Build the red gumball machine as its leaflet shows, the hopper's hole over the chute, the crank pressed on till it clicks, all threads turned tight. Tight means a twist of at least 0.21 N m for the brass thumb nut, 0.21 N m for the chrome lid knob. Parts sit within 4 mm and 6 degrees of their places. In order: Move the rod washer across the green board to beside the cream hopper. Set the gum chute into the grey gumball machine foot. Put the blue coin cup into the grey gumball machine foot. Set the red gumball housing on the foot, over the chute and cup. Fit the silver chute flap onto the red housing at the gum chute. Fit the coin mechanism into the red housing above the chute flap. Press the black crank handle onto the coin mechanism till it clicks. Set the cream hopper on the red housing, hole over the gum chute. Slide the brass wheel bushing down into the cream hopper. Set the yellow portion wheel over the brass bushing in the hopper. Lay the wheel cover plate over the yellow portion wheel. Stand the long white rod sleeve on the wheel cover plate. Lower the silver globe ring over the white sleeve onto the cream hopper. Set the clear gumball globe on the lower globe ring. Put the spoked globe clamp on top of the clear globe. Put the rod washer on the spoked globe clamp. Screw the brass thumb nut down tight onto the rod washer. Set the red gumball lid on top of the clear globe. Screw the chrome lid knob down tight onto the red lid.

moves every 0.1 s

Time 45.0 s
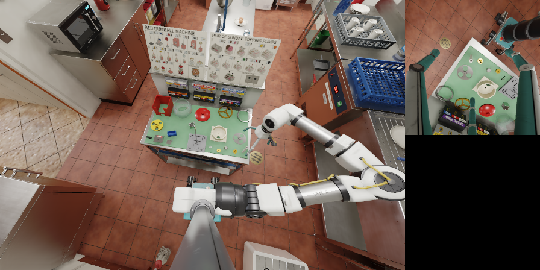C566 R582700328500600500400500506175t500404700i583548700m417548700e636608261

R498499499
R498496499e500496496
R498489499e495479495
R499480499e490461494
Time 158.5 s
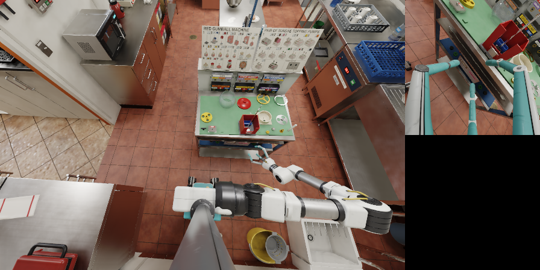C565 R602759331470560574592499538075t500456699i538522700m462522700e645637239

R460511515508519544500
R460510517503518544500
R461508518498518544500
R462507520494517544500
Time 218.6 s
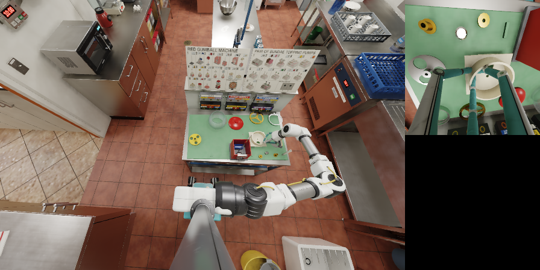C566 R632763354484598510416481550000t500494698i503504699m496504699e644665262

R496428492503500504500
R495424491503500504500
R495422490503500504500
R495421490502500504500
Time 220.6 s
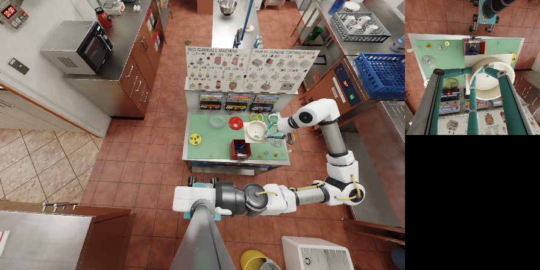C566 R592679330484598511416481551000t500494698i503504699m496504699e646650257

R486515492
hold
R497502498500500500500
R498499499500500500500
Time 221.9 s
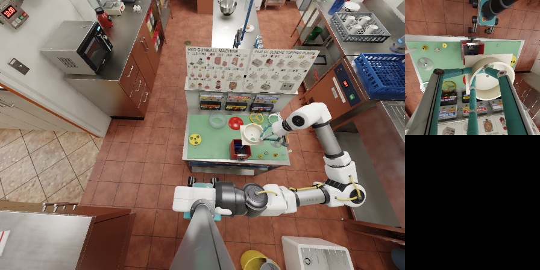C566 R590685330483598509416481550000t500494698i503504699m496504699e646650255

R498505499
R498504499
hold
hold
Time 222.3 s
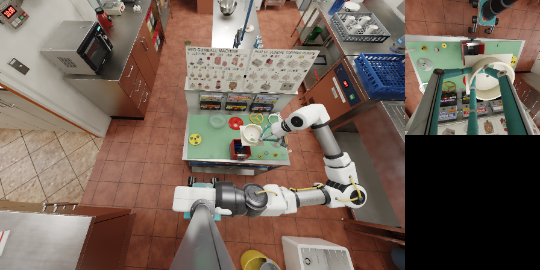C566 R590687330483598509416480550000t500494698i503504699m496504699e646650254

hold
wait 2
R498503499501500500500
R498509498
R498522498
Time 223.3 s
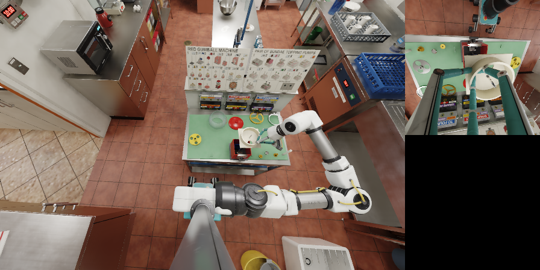C566 R590698330483598510416480550000t500494698i503504699m496504699e646648249

Re501495490
hold
hold
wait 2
R498499499
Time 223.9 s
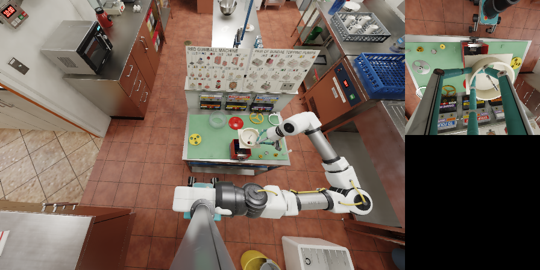C566 R590700330483598510416480550000t500494698i503504699m496504699e647648248

R498501499
R498503499
R498504499
R498503499
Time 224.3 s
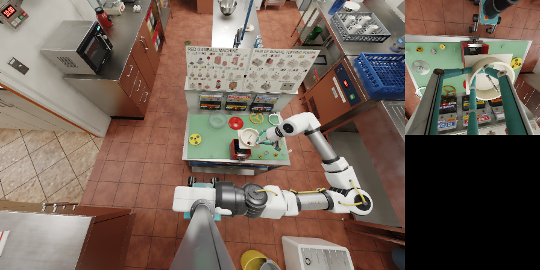C566 R590701330483598510416480550000t500494698i503504699m496504699e646648248

hold
hold
hold
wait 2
R498506499
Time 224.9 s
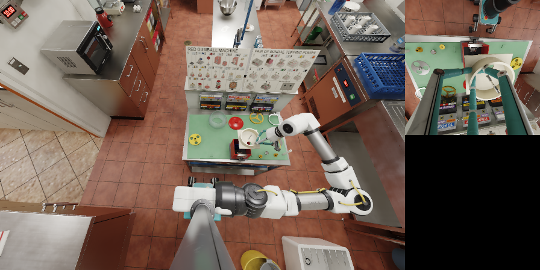C566 R590702330483598510416480550000t500494698i503504699m496504699e646648248

R499515499501500501500
R499530498
R499541498
R498551498
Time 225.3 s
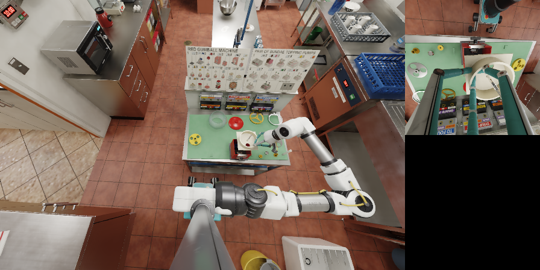C566 R590712330482598511416479550000t500494698i503504699m496504699e646647246

R498554499
R499556499
R499554499
R499547499
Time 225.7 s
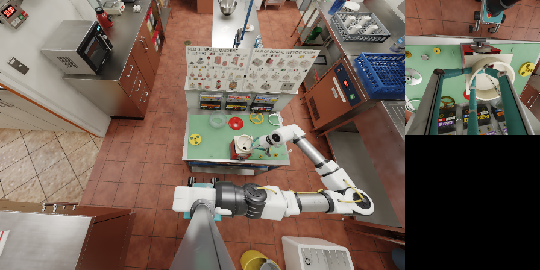C566 R590728330482598510416479550000t500494698i503504699m496504699e647648246

R498536499
R498522499
hold
hold
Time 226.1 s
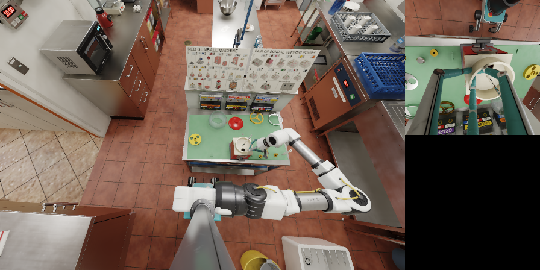C566 R590738330482598511416479550000t500494698i503504699m496504699e646650247

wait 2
R498499499
R498501499499501499500
R498504499
R498505499
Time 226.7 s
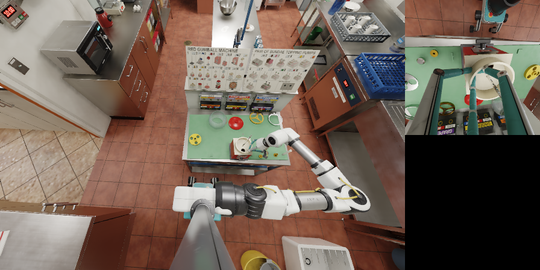C566 R590739330483598510416480551000t500494698i503504699m496504699e647650248

R499506499
R499505499
R499504499
hold
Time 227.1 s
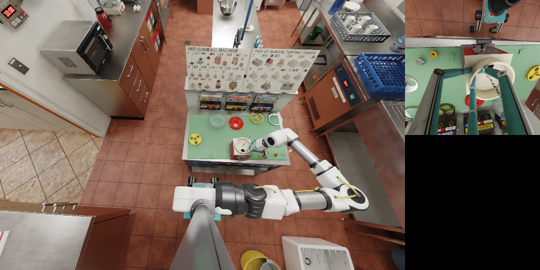C566 R590741330483598510416481551000t500494698i503504699m496504699e647651248

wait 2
R499500499t500524490i470481483m530482483
Rt500508497i489493495m511493495
Rt500499500i501500500m499500500
Rt500499500i501500500m499500500
Rt500499500i501500500m499500500
Rt500498500i501500500m498500500
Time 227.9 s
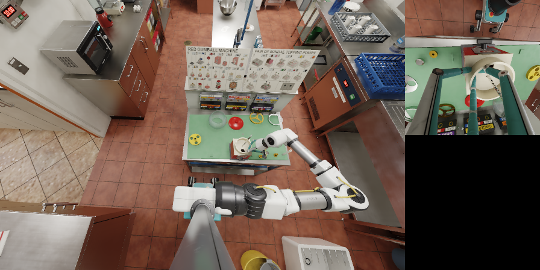C566 R590742330483598510416480551004t500491698i505507700m494506699e647651248

Rt500494500i506502500m494502500
Rt500491501i508503500m490503500
Rt500494501i509502500m489503500
Rt500498501i508501500m490502501
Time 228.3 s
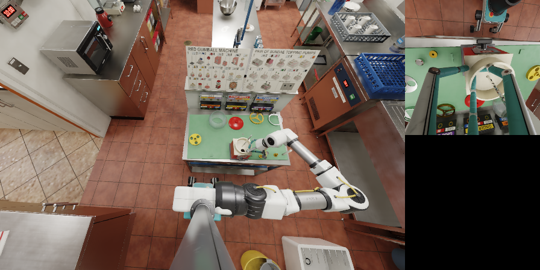C566 R590742330483598510416480551019t500483699i512510699m488510698e647651248

R499496499i507500500m491501501
R499481499i507499500m492499501
R499465499t500499500
R502457499i504498501m495497501
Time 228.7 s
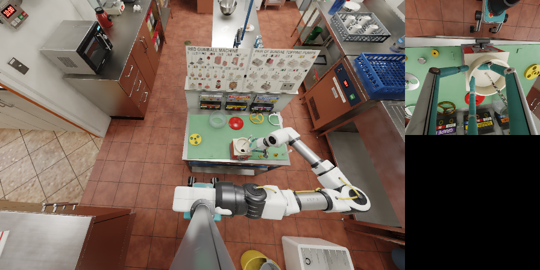C566 R590736330483598510416481551027t500483699i518510699m480511700e647650247

R507462499i501498501
R520478500500501502500i498499500m502499500
R535495501501502503500t500496500i500502500m502502500
R552510502501502504500i500502500
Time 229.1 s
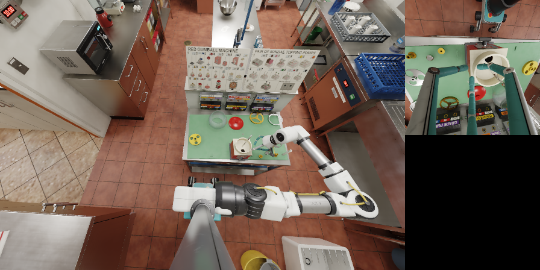C566 R598729330482598511417479552029t500480699i518510700m481510700e647646243

R564520501501502504500m501501500e498485476
R571527501502502504500
R573530500503502503500
R572533498503502503500
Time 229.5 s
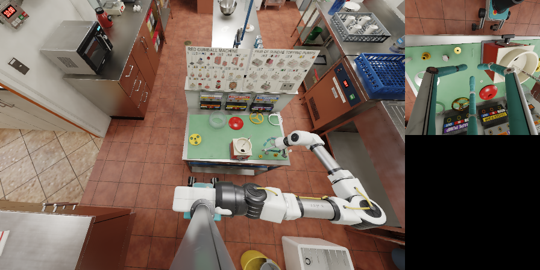C566 R620738331477596512419474553030t500478699i519510700m481510700e646642237

R571534496503502502500
R570536496504502502500
R569537495504502502500
R563538495504501502500
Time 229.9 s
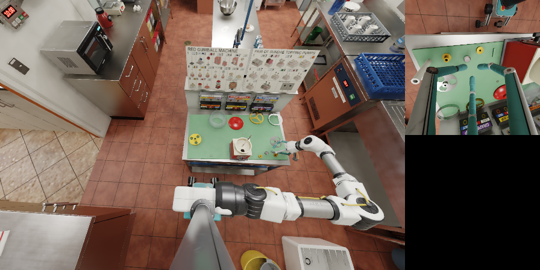C566 R642750330473595516422469554030t500478699i519510700m481510700e646643238

R555538495504501502500
R541540496
R528539498
R515529498
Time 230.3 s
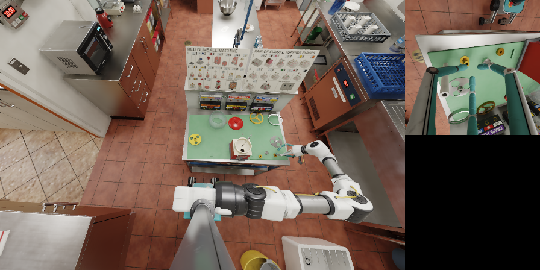C566 R656764330471594519423466553030t500478699i519510700m481510700e646649243

R506516499
hold
hold
hold
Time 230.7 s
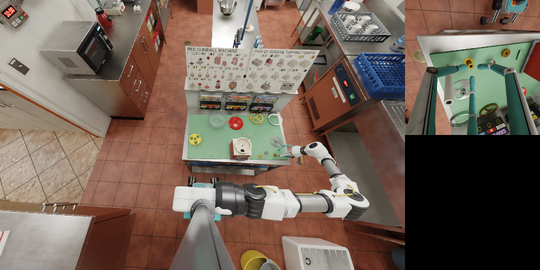C566 R657766330472594519422466553030t500478699i519510700m481510700e646651244

hold
hold
R497507498501501500500
R496515498
R496520498
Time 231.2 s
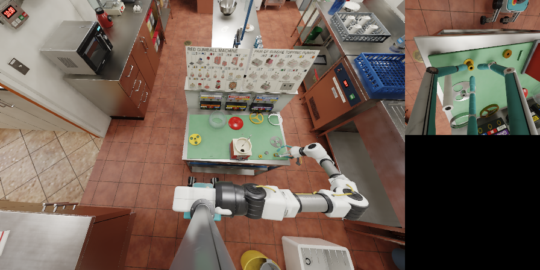C566 R657769330472594520423466553030t500478699i519510700m481510700e646652245

R497519498
R499512499500501500500
hold
hold
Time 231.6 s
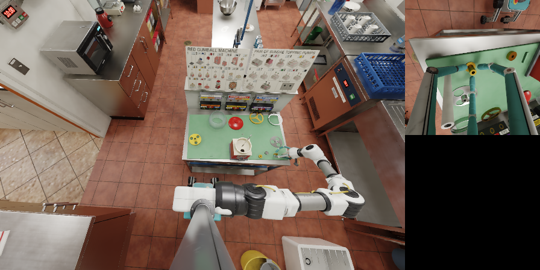C566 R656774329472594520423466554030t500478699i519510700m481510700e646654246

R498499499t500503500i497499500m503498500
Rt500505500i495498500m505497500
Rt500505500i495497500m505497500
Rt500505500i495497500m505497500
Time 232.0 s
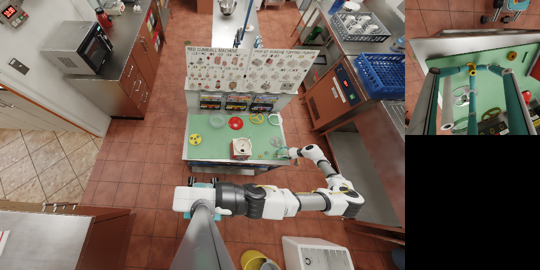C566 R656774329472594520423466554020t500483699i514508700m486508700e646654246

Rt500505500i495497500m505497500
Rt500505500i495497500m501500500
Rt500502500i497499499m503498499
Rt500505498i493496497m509495497
hold
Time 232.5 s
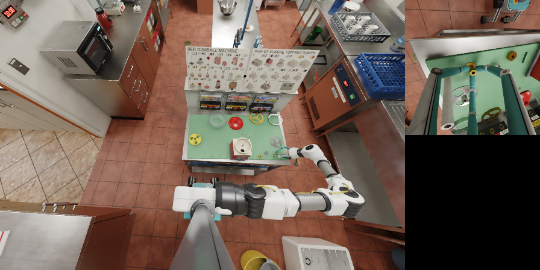C566 R656774329472594520423466554015t500486700i511507700m488507700e646654246

Rm508495497
hold
hold
R497484500
R494469501500499500500
